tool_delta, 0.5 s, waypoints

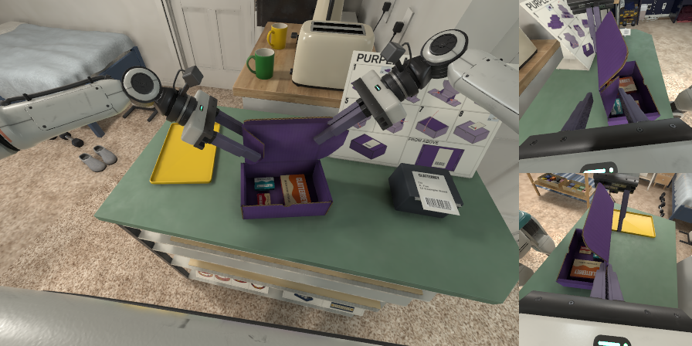R 147 347 384, -70 71 -4, -5 1 100, 2. L -14 367 371, 79 62 3, 5 -1 -100, 60. Base. Head 8 52. Camera 503, 0 79 62, 100 0 0

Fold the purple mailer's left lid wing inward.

R500500500500500500498 L490499487500500500502 B500500500
